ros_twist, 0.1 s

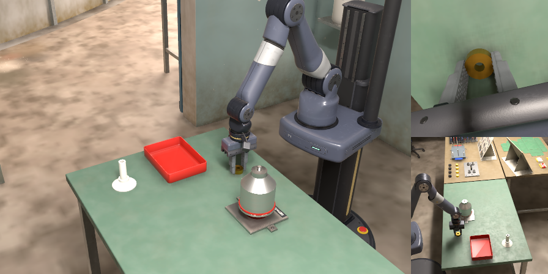R 448 -39 18, 0 0 -100, 96 -27 0, 33. Camera 1508 890 990, -60 -61 -52, -72 70 0

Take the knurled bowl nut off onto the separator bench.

twist: {linear: {x: -0.002, y: 0.000, z: -0.006}, angular: {x: 0.00, y: 0.00, z: 0.00}}
gripper: {position: 0.047}
